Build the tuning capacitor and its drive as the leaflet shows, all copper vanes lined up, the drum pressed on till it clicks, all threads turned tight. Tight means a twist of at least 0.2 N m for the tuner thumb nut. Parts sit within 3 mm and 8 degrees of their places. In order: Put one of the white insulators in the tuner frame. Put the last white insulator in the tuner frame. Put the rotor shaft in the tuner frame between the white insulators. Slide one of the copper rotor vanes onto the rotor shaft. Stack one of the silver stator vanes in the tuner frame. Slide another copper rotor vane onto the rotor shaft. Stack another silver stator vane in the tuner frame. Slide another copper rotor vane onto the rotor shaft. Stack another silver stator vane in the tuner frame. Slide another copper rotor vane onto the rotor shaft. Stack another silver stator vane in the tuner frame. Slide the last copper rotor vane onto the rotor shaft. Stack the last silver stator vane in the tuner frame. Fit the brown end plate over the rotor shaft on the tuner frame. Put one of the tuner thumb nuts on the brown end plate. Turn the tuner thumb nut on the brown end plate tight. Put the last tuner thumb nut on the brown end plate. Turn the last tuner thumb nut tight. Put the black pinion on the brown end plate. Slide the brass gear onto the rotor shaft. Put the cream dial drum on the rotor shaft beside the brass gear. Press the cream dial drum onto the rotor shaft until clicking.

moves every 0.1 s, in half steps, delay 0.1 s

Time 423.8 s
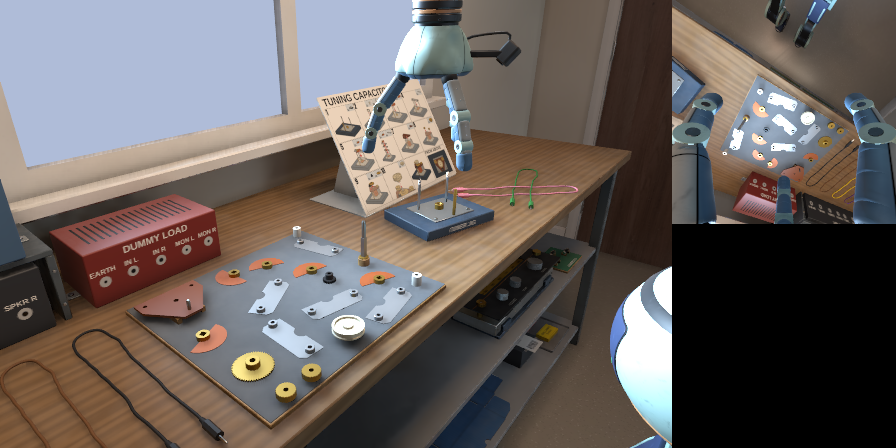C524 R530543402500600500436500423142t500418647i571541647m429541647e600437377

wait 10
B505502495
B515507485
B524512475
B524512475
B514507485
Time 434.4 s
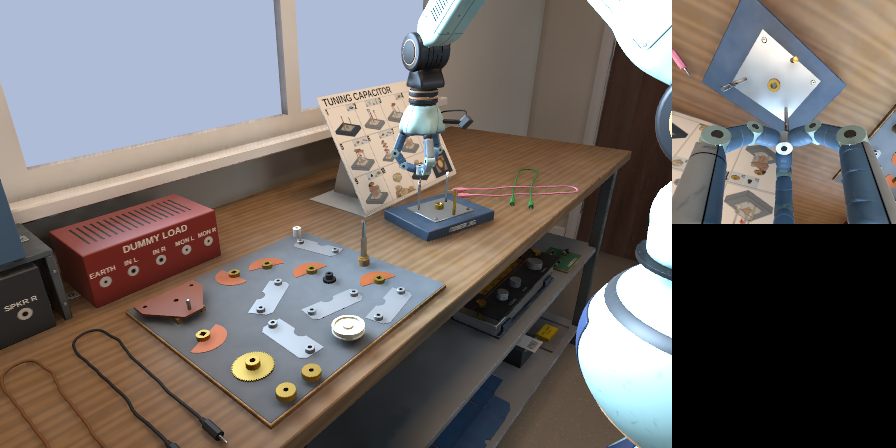C524 R543581494500600500424500436011t500487632i512506632m488507632e571467432

R500504498
R500506498
R500508500
R500510500
R500512500
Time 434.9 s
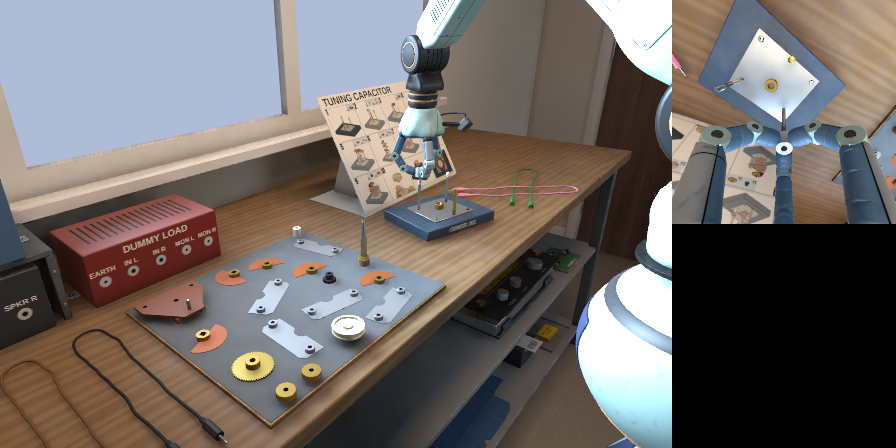C524 R542583493500600500424500436011t500487632i512506632m488507632e571467432

R500512500
R500514500
R500500500
Rt500508495i486494490
hold
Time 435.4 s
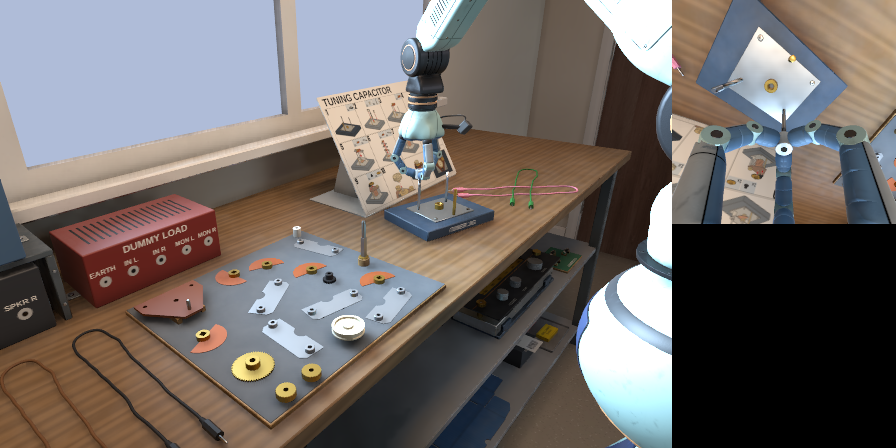C524 R542583493500600500424500436011t500486632i512506632m488506632e571467432

hold
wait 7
R500498500
R500494500
R502494500
R504496498
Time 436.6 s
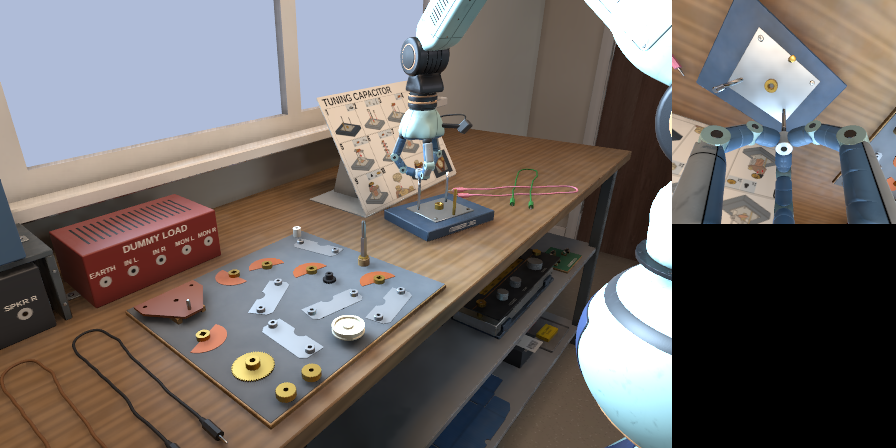C524 R542583493500600500424500436011t500486632i512506632m488506632e571467432

R504500498
R502504500
R500508500
R500510500
R500510500
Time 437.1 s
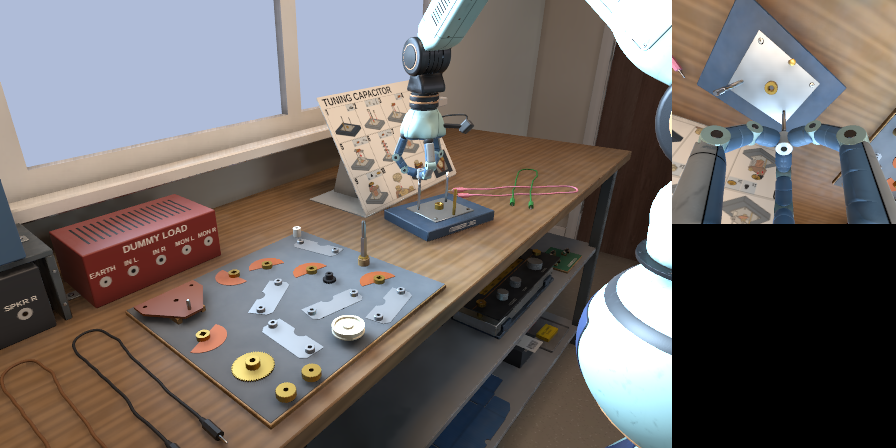C524 R543583493500600500424500436011t500486632i512506632m488506632e571467432

R500514500
R500510500
hold
hold
R502508500
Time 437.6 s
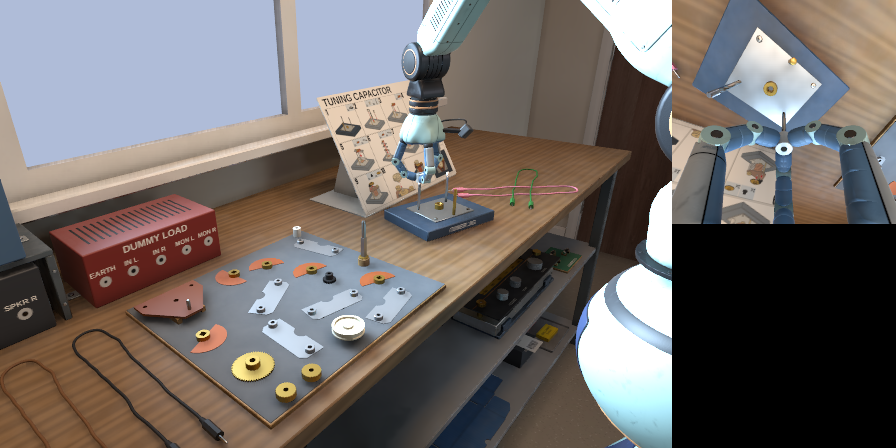C524 R543586493500600500424500436011t500486632i512506632m488506632e571468433

R502516500
R500528500
R502540498
R502556498t500509495i487493491m513493491
R500564500
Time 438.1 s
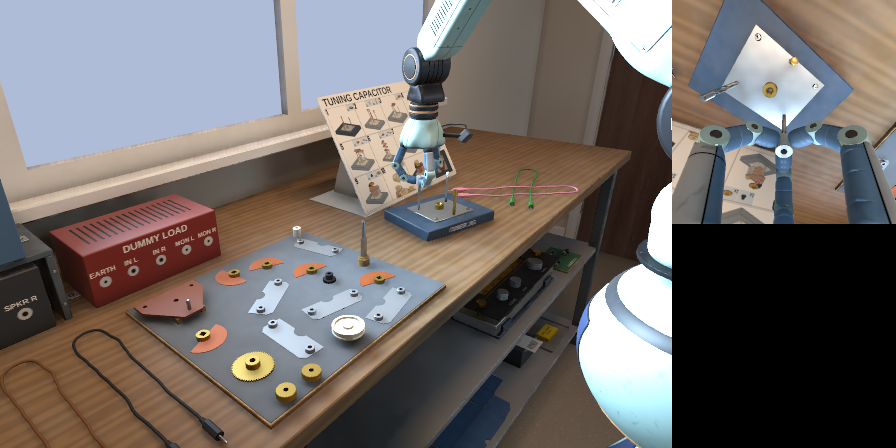C524 R543589493500600501424500436011t500486631i511507630m488506631e570470434

R502544500
R502532498
R502526498
R502516498
R502508498
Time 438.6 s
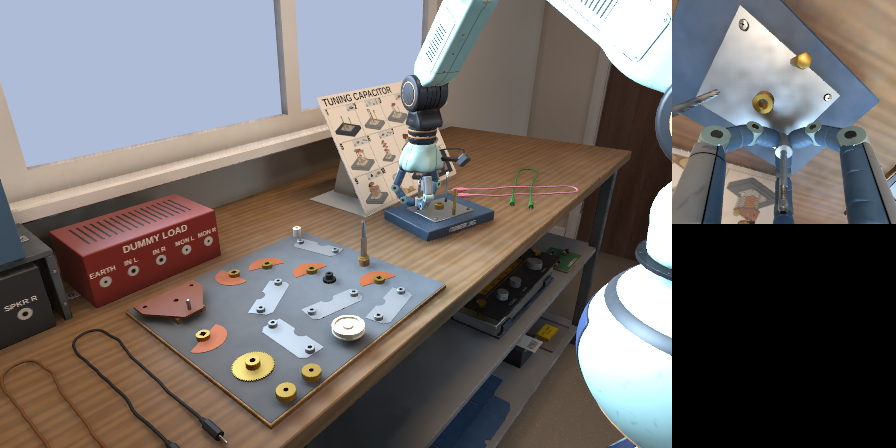C524 R543601493500600500424500436011t500487631i511507631m488506632e568477439

hold
hold
hold
Rt500504497i494496496m508496495
Rt500499500i499500500m501500500
Rt500498500i502501500m498501500
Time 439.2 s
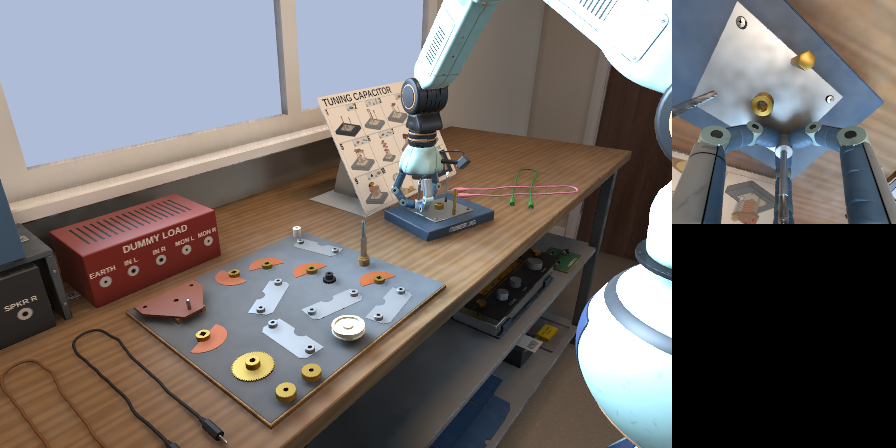C524 R543602493500600500424500436011t500487631i511507631m487506632e568477439

Rt500496500i504502500m497502500
Rt500496500i504502500m497502500
hold
hold
hold
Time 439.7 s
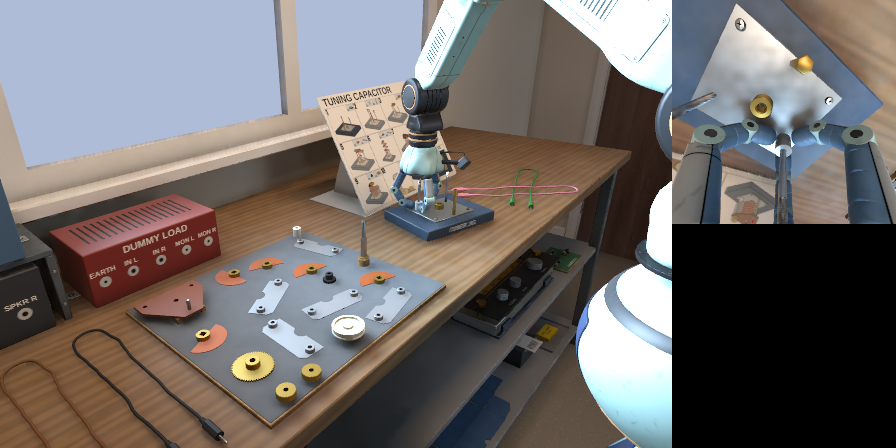C524 R543602493500600500424500436020t500482631i515509631m483509632e568477439

Rt500499501i502500501m499501500
hold
Rt500499501
hold
Rt500499500
R500494500
R500482500
R500460500
R498436500
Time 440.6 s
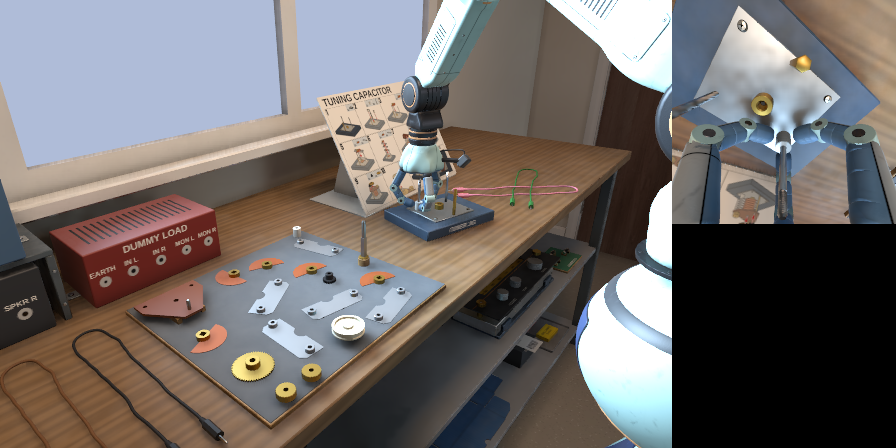C524 R543601493500600500424500436024t500479632i517510632m482510632e568476438

R498422500
R498422500
R482434496498502500500t500498500i503502500m498502500
R458460491498506500500
R428482484500518498500t500498500
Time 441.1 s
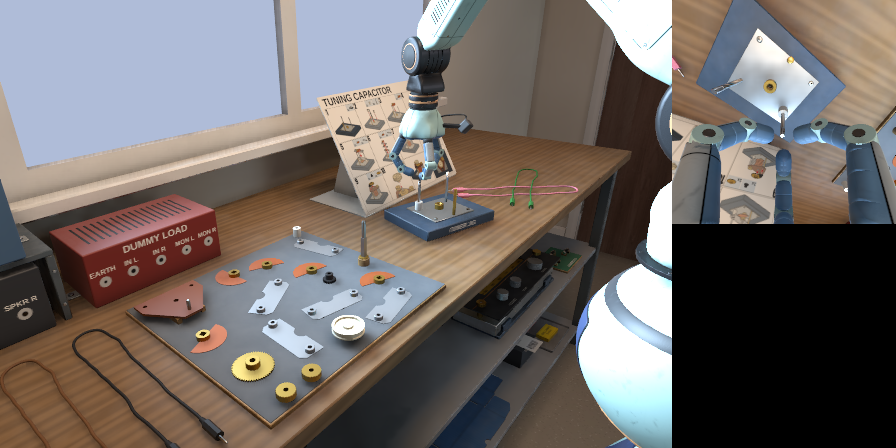C524 R542582492500600500423500436025t500479632i518510632m482510632e571466431

R403504474500536498500
R387520468500552500500
R379532467500562502500
R379538469500568502500
R379540469500570500500
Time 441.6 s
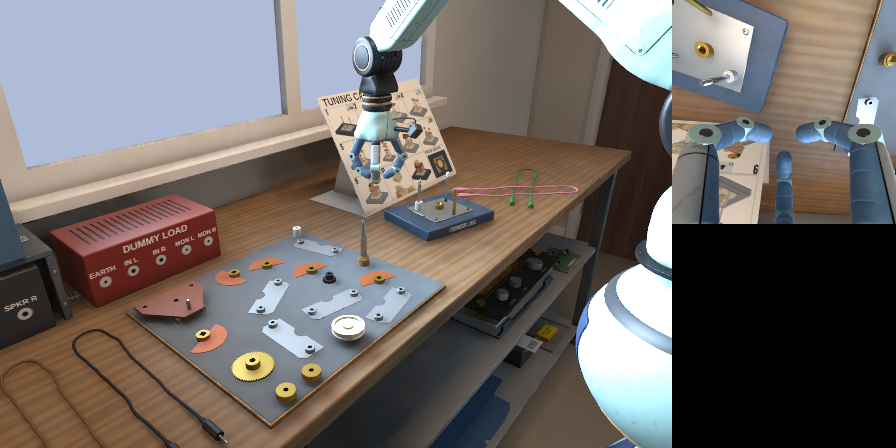C524 R516583485501600500405501468030t500477632i520512632m480512632e558472429

R381540468500568500500
R383540468502564502500
R395542470502552502500
R415544476500532502500
R442540485500516502500
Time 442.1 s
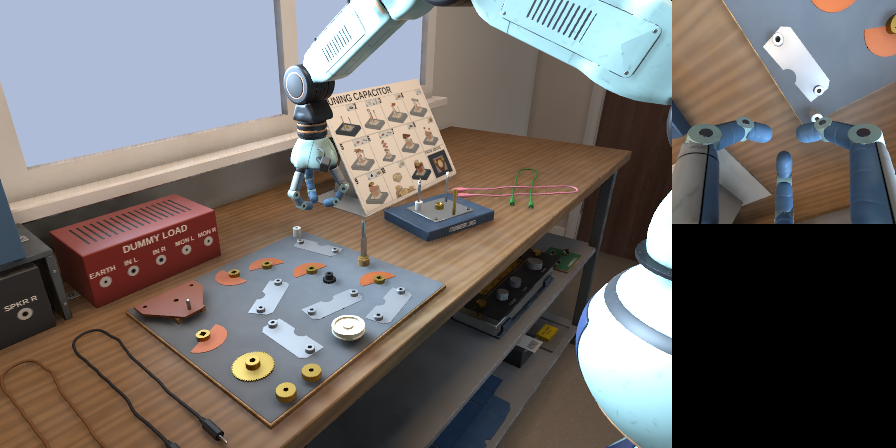C524 R484594477501600500404501527030t500477632i520512632m480512632e540491427

R470532493
R490522498
R498510500500500502500
hold
hold
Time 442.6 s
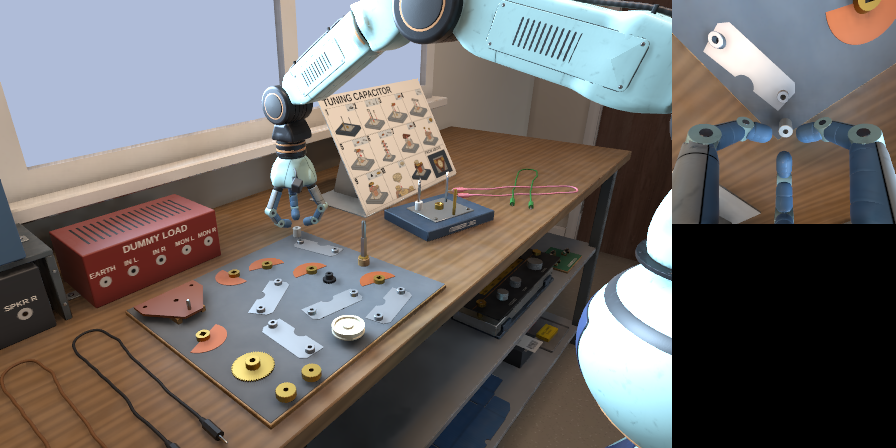C524 R475601474501600500406501534030t500477632i520512632m480512632e535500427

hold
hold
R500502500
hold
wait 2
R500506500
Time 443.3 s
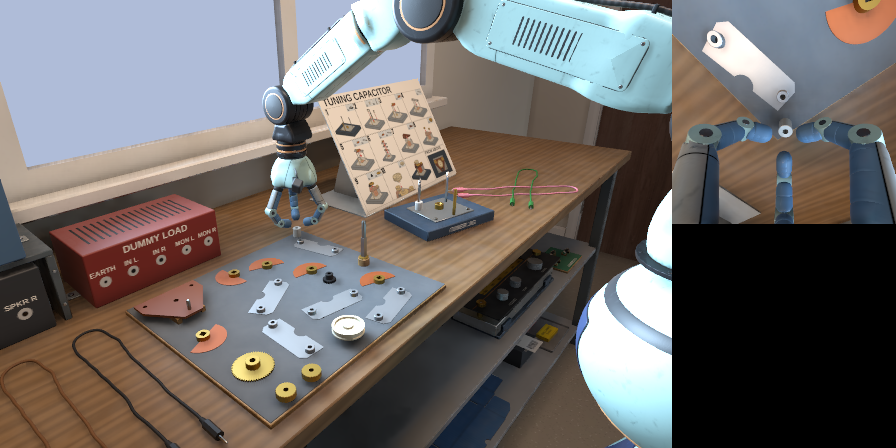C524 R475601475500600500406500534030t500477632i520512632m480512632e535500427

R500514498
R500524498
R500530498
R502526498
R500516498
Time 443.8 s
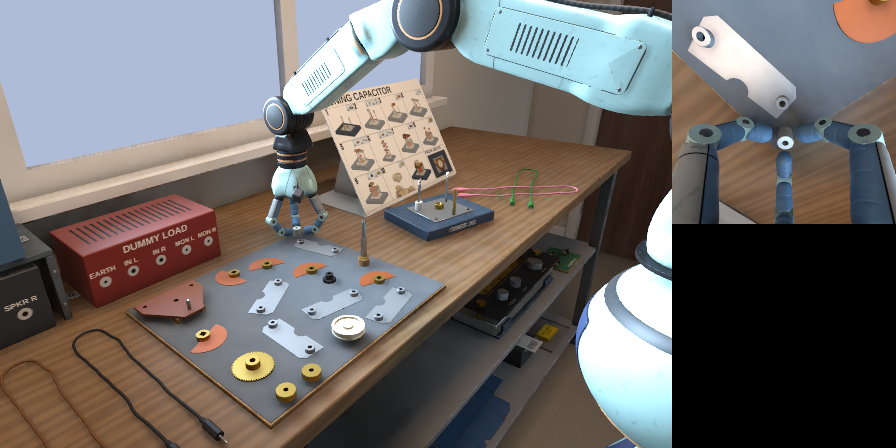C524 R476607474501600500406501534030t500477632i520512632m480512632e535503427

R500506500
hold
hold
Rt500506500i496498500m504497500
hold
hold
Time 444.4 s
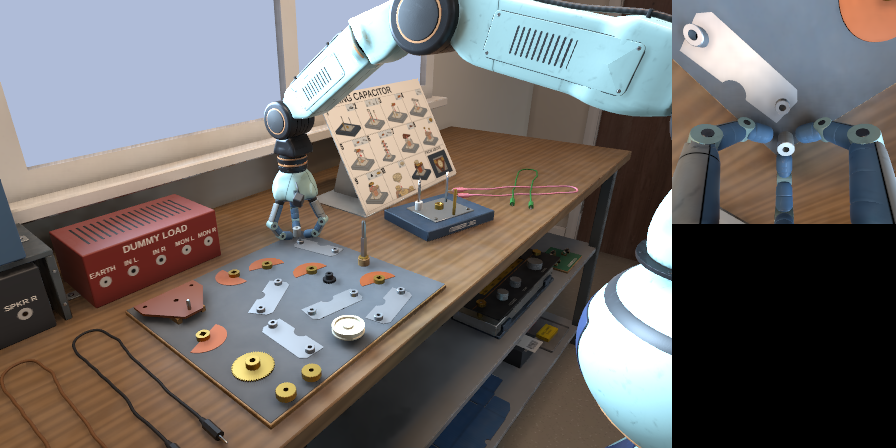C524 R476608474500600500406500534025t500480632i519511632m482511632e534504427

Rt500503500i496498500m504498500
Rt500503500i496498500m504498500
Rt500503500i496498500m504498500
Rt500504500i496497500m504498500
Rt500499500i500499500m501500500
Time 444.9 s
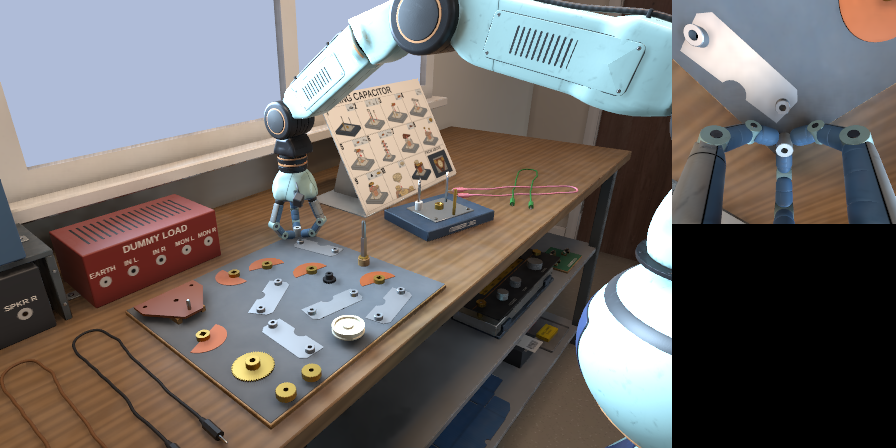C524 R476608474500600500406500534014t500485633i514508633m487507633e534504427

Rt500503497i495497496m505497496
Rt500507494i490494491m510494491
Rt500510493i487492489m513492489
Ri488493491m512493491
Ri488493492
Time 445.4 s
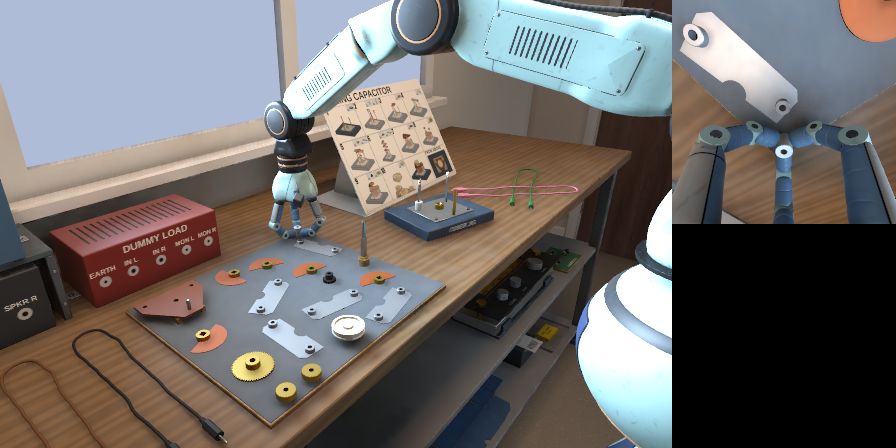C524 R476608474500600500406500534011t500486631i512507631m488506631e534504427

Rm512494492
hold
R500498500
R500490500
R504478502
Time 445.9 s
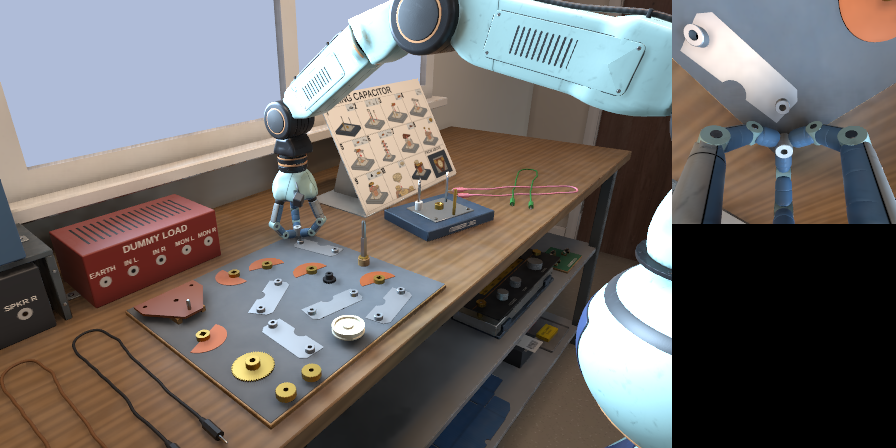C524 R476608474500600500406500534011t500486631i512507631m488506631e534504427

R518462508500502500500
R538450513
R567446525500504500500
R589450532500508500500
R601454536500512500500
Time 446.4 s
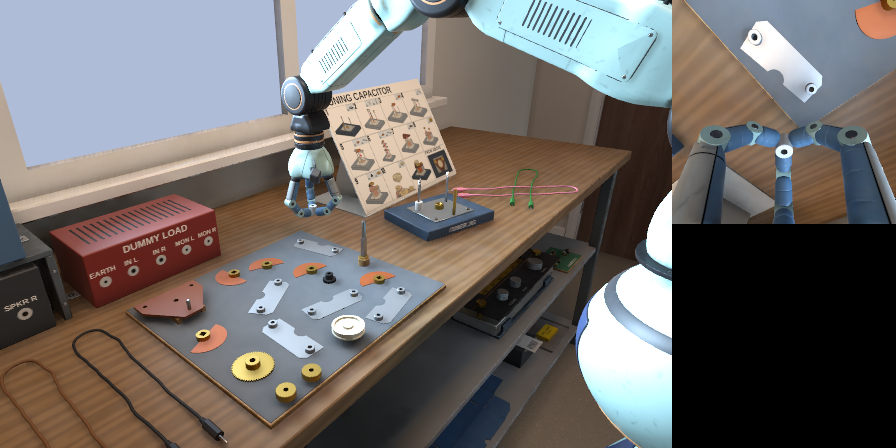C524 R487596478500600500407500537011t500486631i512507631m488506631e540492428

R605454536500516498500
R605456536498516498500
R605458538498516498500
R607462540500516498500
R609470538500516498500
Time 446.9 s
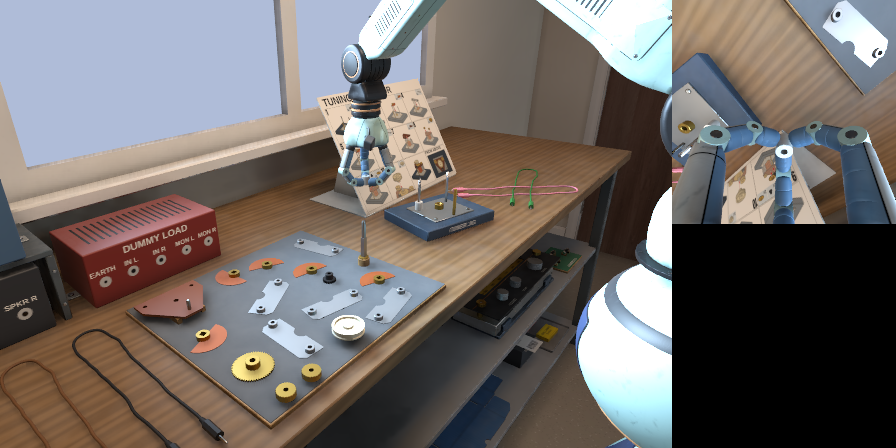C524 R516584488500600500413500550011t500486631i512507631m488506631e557475430

R613478540500518498500
R613486540500518498500
R611492540500514498500
R605494536500510500500
R593502532500508500500
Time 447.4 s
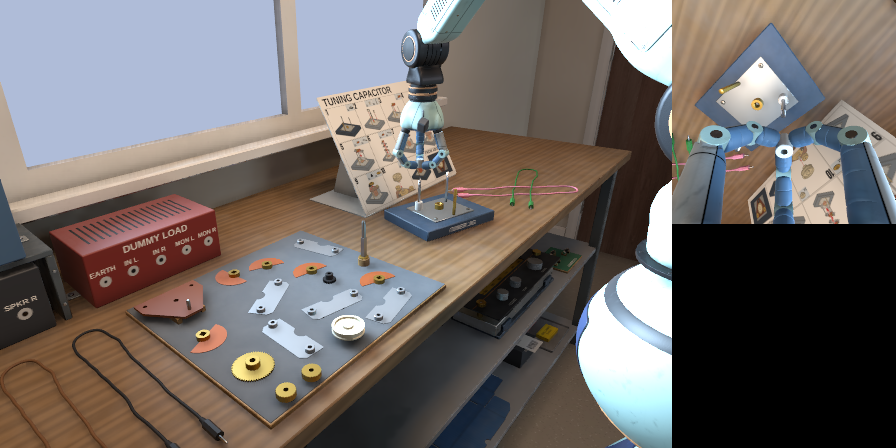C524 R546580499500600500422500562011t500486631i512507631m488506631e572468434

R571510525
R544514515500502498500
R520514508t500508495i489492491m513494491
R508510502
hold
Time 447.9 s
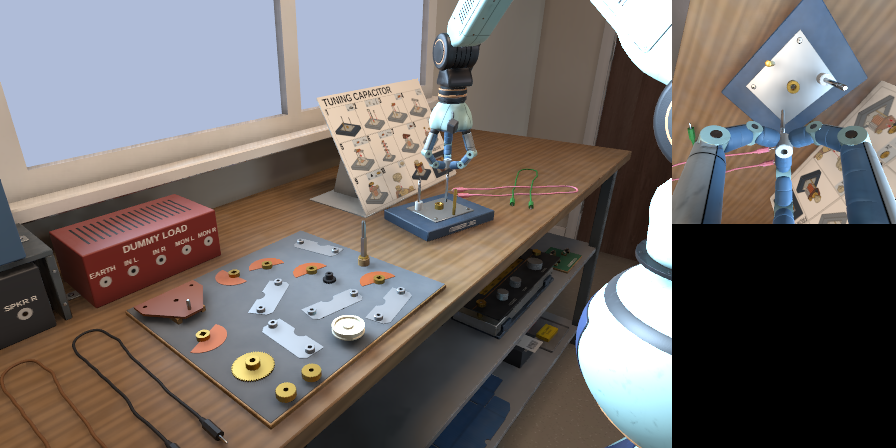C524 R560582504500600500424500564011t500486631i512507631m488506631e579469437

R500502500
hold
hold
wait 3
R502504502
R502506502
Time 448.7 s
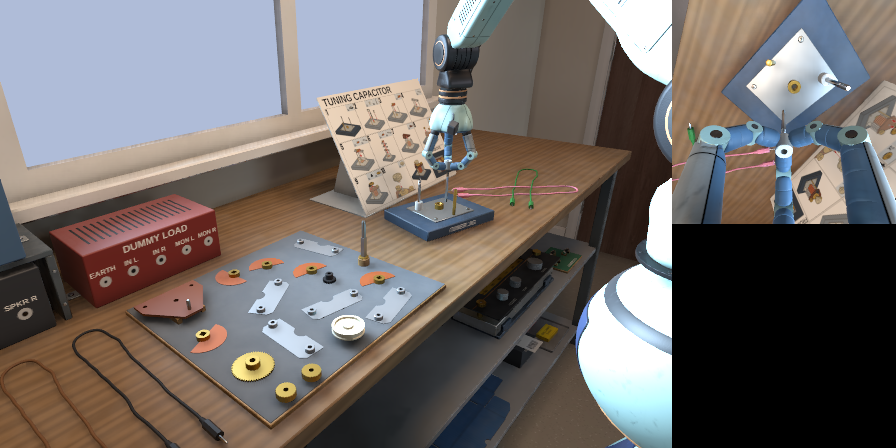C524 R560583504500600500424500564011t500486631i512507631m488506631e579469438

R500508500
R500508500
R500510500
R500510500
R500512500
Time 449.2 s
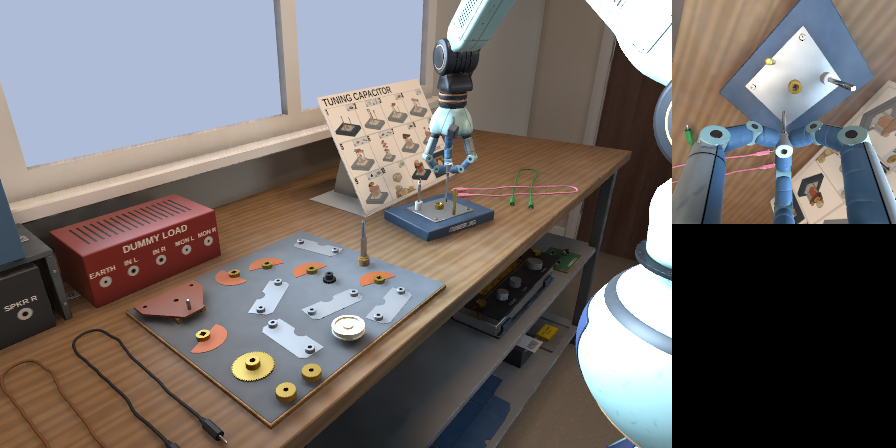C524 R561585504500600500424500564011t500486631i512507631m488506631e579470439

R500508500
hold
hold
R500506500
R500516500
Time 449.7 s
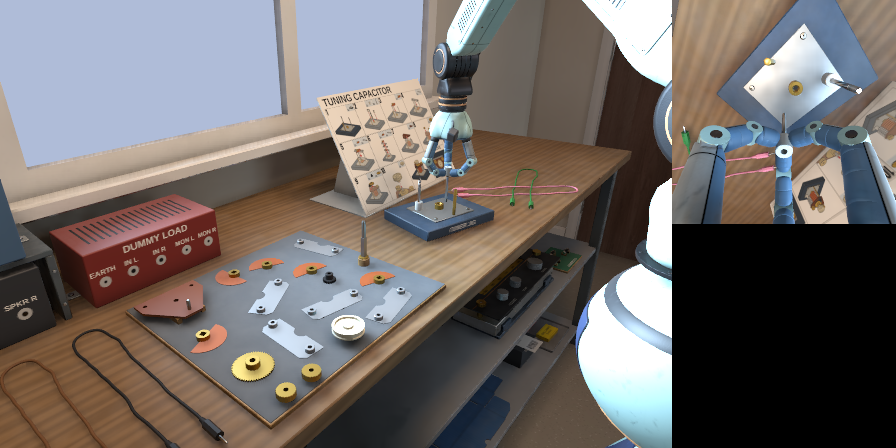C524 R561587504500600500424500564011t500486631i512507631m488506631e579471439

R500528498
R500538498
R500544500
R500546498
R500542498
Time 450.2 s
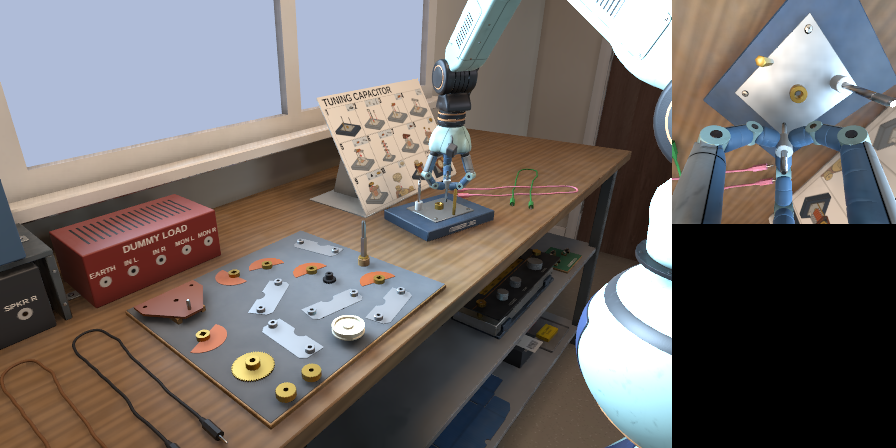C524 R561596504500600500424500564011t500486631i512507631m488506631e578475442

R500534498
R500524498
R500516498
hold
hold
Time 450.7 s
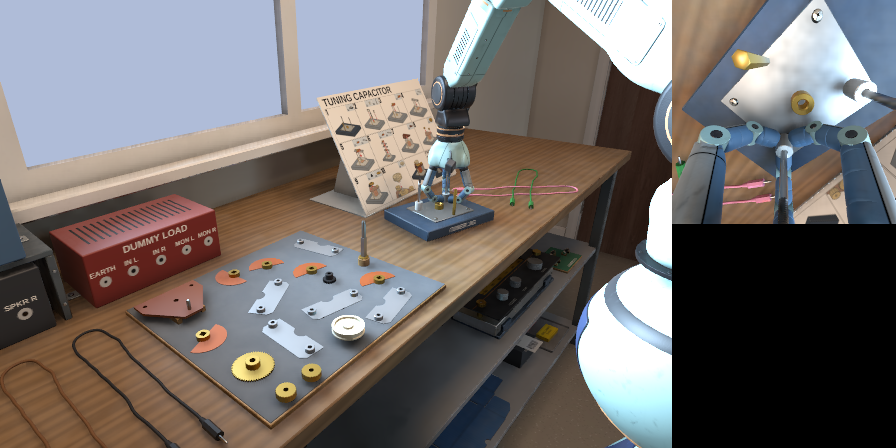C524 R561603505500600500424500564011t500486631i512507631m488506631e577480445

hold
Rt500504498i494495496m507497496
Rt500499500i499500500m501500500
Rt500498500i502501500m498501500
Rt500496500i504502500m497502500
Rt500496500m497502500
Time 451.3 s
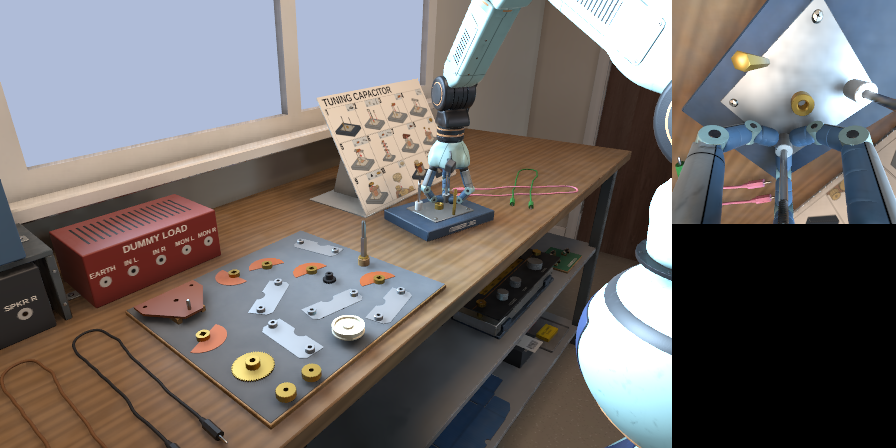C524 R561603504500600500424500564015t500484632i513508632m487507632e577480445

Rm498501500
Rm498501500
hold
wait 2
R500490500t500499501i501501501m499501501
R500474500
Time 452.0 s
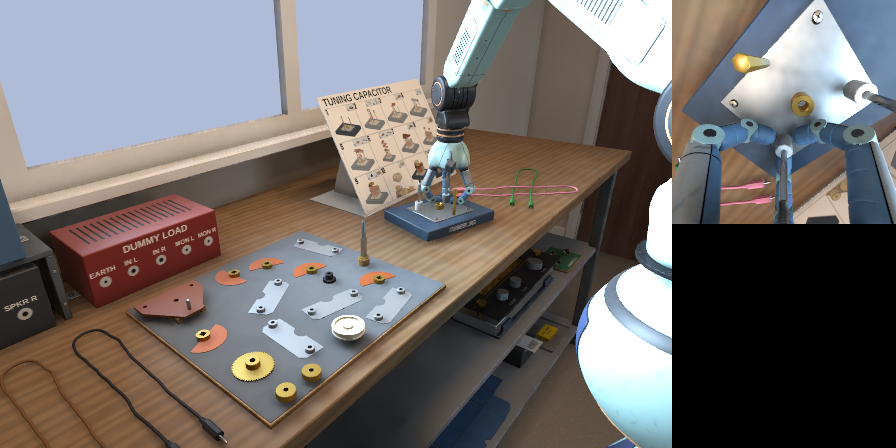C524 R561603504500600500424500564021t500481632i516509631m484509631e577480445

R500452500m499501501
R500434500i501500500
R500422500i501500500
R498420498t500501500i500500501
R486438484
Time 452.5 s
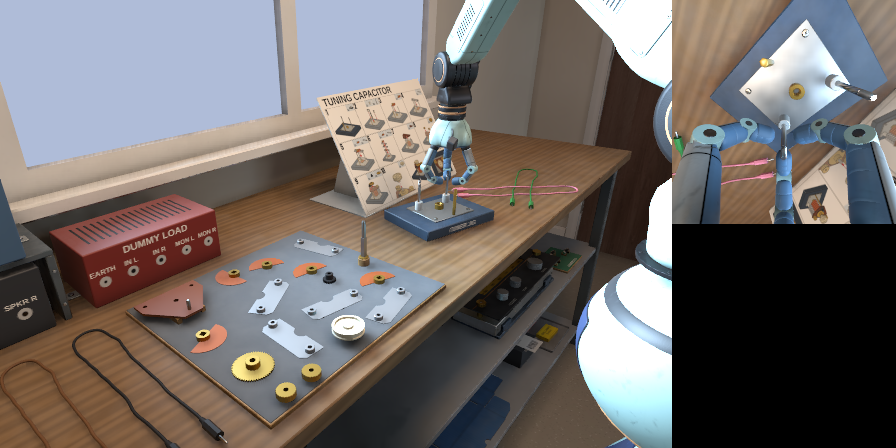C524 R561589504500600500424500564024t500480633i517510632m483510632e578472440

R469456467500502500500i499500500
R451478443500508500500
R436490423500516500500
R426496410498522500500
R424500406498528500500
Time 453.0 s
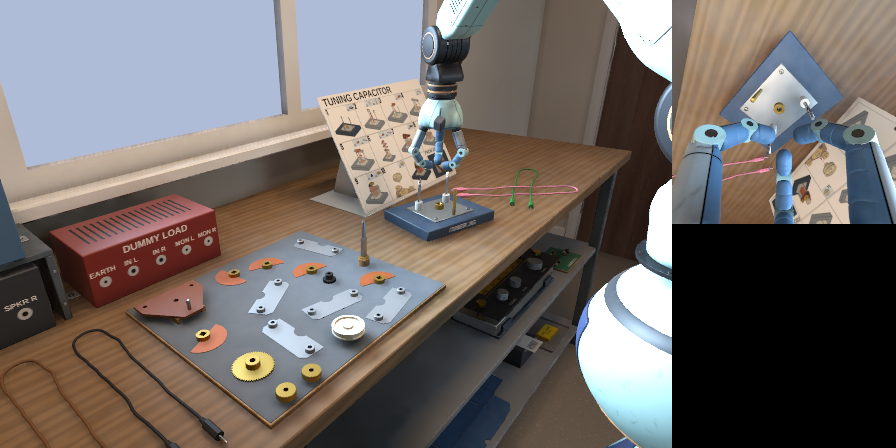C524 R550578492500600501428500569023t500481633i517510633m483510632e575462429

R420502404500530500500
R420500404500530500500
R422500406498530500500
R422502406498530502500
R424502408498526502500
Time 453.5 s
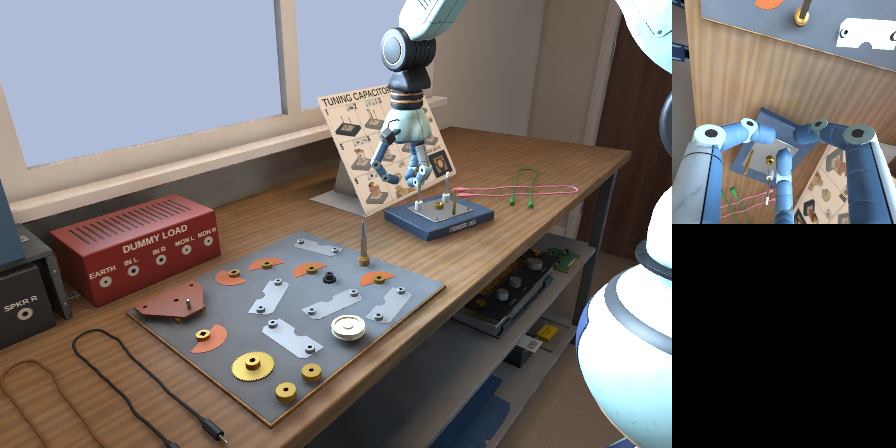C524 R529578465501600501450500586023t500481633i517510633m483510632e566456416

R426502410498522500500
R436510423500516500500
R451518439500510502500
R469522463
R488520486
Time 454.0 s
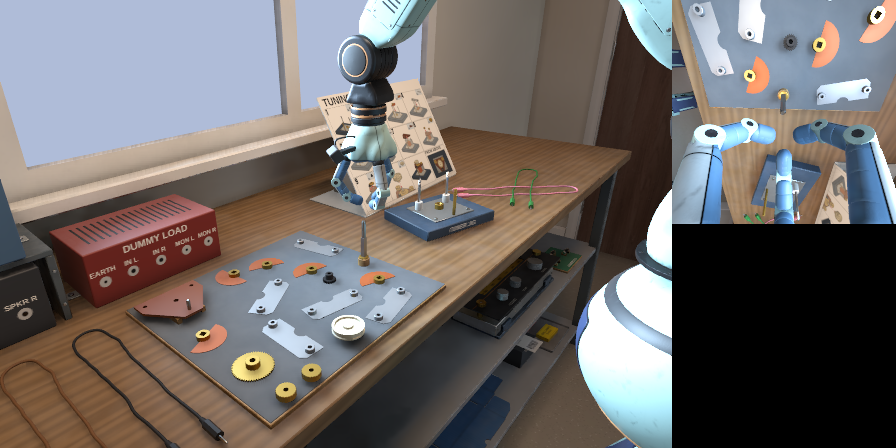C524 R511581443501600501466499594023t500481633i517510633m483510632e558456407

R496514496
hold
hold
hold
hold
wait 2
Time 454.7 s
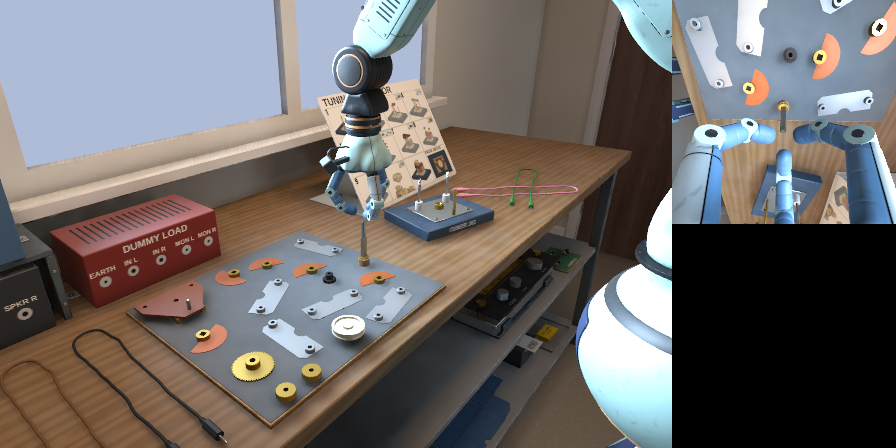C524 R509584441500600500467500594023t500481633i517510633m483510632e556457407

R502508500
R502516498
R500530498
R500540498
R502548498
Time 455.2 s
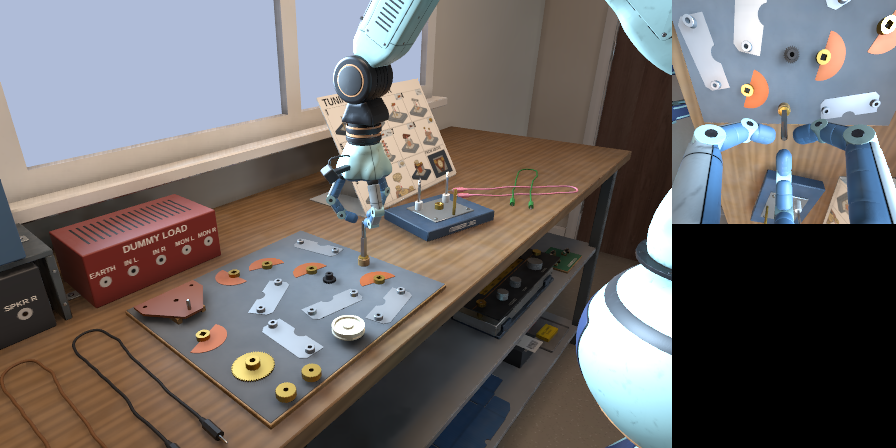C524 R510588441500600500467500594023t500481633i517510633m483510632e555459408

R502548498
R500544500
R500538500
R500528500
R500516500
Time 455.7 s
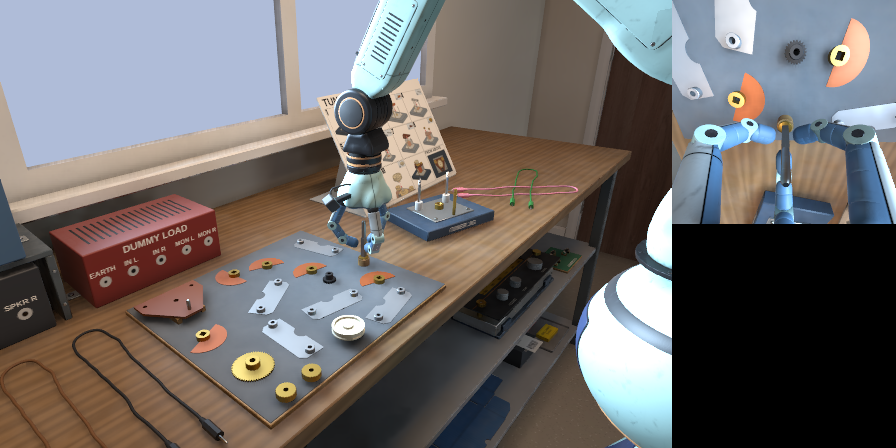C524 R510600441500600500467500594023t500481633i517510633m483510632e549466413

R500506500
R500502500
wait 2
Rt500505500i496497500m504498500
hold
Ri496497500m504498500
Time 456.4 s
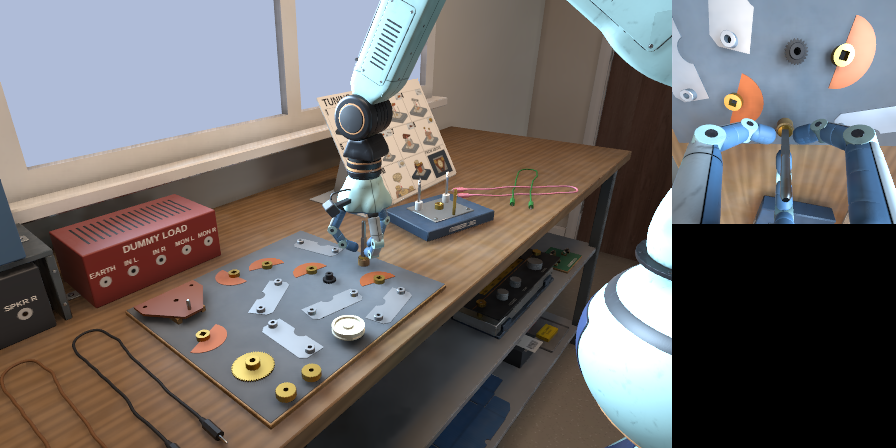C524 R510602441500600500467500594021t500482633i516510633m483510633e548467413

Rt500504500i496498500m504498500
Rt500504500i496498500m504498500
Rt500504500i495498500m504497500
Rt500499500i500500499m504497500
Rt500499500m504497500
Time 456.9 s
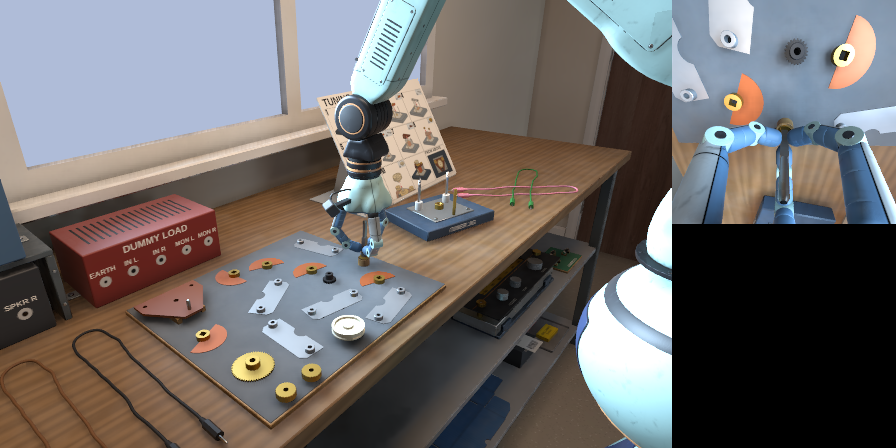C524 R510602441500600500467500594008t500489633i511507633m489506633e548467413

Rt500500499i499499499m500500499
Rt500505498i494496497m504498497
Rt500508496i490494494m507496494
Rt500508495i490494493m509495493
hold
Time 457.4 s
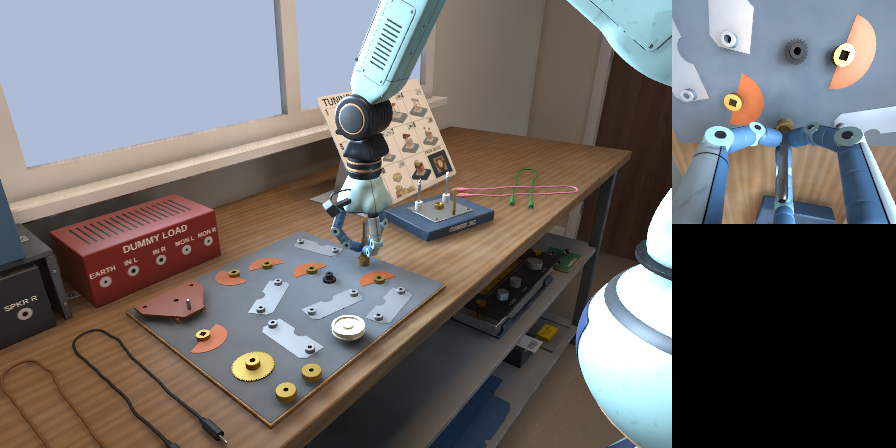C524 R510602441500600500467500594005t500489632i510506632m492504632e548467413

Rm508496494
hold
Ri490493493
hold
R502498500
R500490500
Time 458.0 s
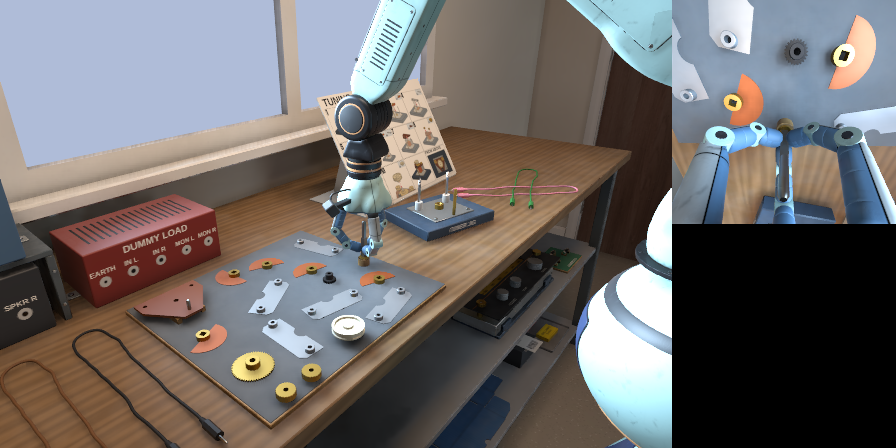C524 R510602441500600500467500594005t500489632i510506632m493504632e548467413

R502478502
R506464508i489493491
R516452518
R535446541500504500500i489494492m507496495
R553446565500508500500
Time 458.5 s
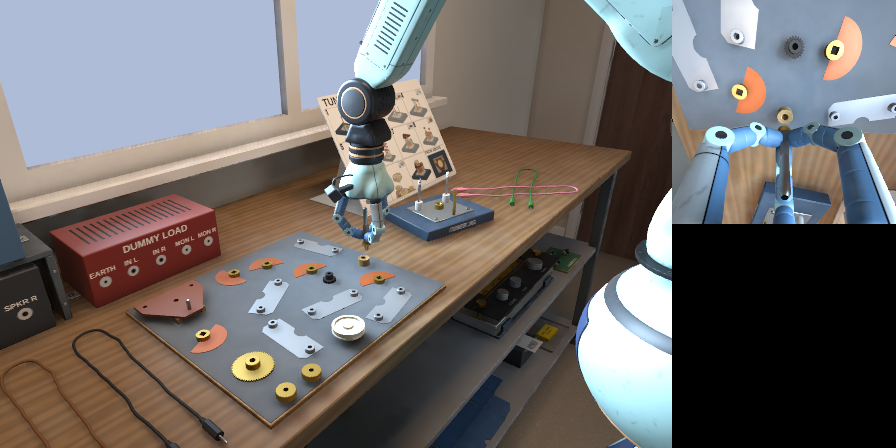C524 R511594443500600500466500594004t500489632i510506633m493504631e553463412

R566450581500514498500
R574452588500518498500
R576456588500520500500t500508495i488493491
R576458590500520500500t500507496i489493492m506496496
R578466592500520498500t500508494i488493490m508496494
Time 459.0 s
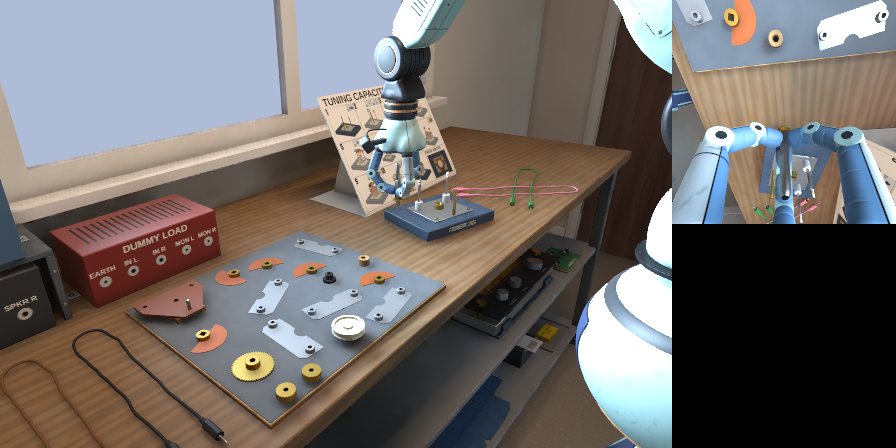C524 R529580464499600500480500598004t500489632i510506633m493504632e566457416

R580476594500518498500i487492489m509495494
R576492588500516498500t500509493i486491487m510494492
R572504585502512498500t500508494i487492489m508495494
R553520563502506498500t500509493i486492488m509495493
R535536539i485491487m510494492
